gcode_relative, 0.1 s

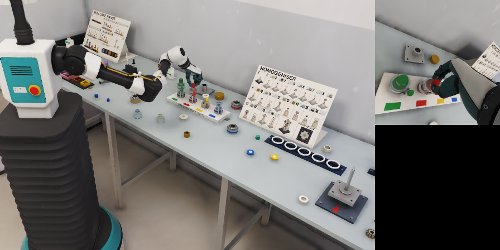R 416 -682 130, 0 -1 -100, 42 -91 1, 13, tips 16 32 124, 24 59 125, 5 60 125, -10 41 58, -21 41 53. Base. Camera -1352 -623 1017, 84 -2 -55, -1 -100 2

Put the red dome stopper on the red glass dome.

G91 G1 X-0.3 Y0.1 Z-1.8 A0.0 B0.0 C0.0 S0.0
M100 (ring) -1.0 0.0 -0.8
